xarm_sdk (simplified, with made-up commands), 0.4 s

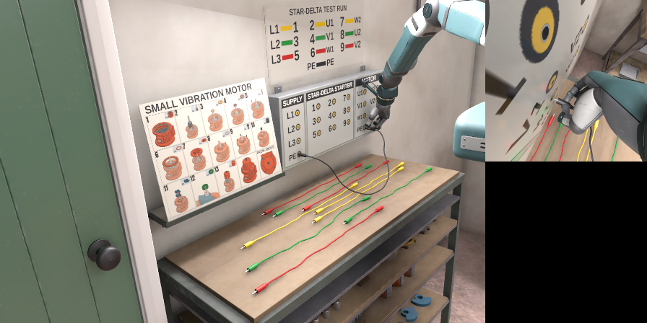R 659 -351 1019, 40 41 -82, 0 -89 -45, 0, tips 16 37 106, 18 56 109, 6 45 63. Camera -184 1025 1472, 72 -61 -33, -66 -74 -9
arm.set_servo_cartesian([659.0, -350.7, 1019.4, -151.3, -21.0, -11.0])
arm.set_gripper_position(0)
arm.move_thumb(15.8, 36.6, 106.1)
arm.move_index(18.4, 56.2, 108.7)
arm.move_middle(6.4, 44.7, 62.8)

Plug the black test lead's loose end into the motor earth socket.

arm.set_servo_cartesian([670.1, -350.6, 1021.9, -151.4, -21.2, -10.7])
arm.move_thumb(20.7, 61.5, 88.1)
arm.move_index(24.1, 31.9, 88.6)
arm.move_middle(6.4, 44.7, 62.4)
